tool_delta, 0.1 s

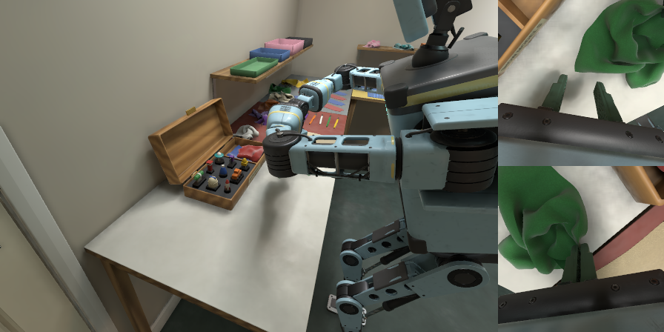R 210 554 973, 0 100 -1, -57 0 82, 2. L 149 519 830, 0 100 -1, 97 0 24, 43. Base. Camera 1374, 1 55 84, 100 -3 0

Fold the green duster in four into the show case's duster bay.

R492505495500500486498 L510508511499500500500
